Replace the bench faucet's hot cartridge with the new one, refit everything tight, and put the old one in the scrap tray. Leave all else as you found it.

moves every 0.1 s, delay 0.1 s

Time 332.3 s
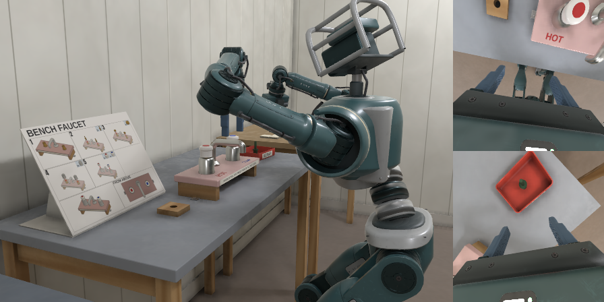C512 R548568718487597522587500549079e625541699 L505553573500600500544500590091e497518501

done
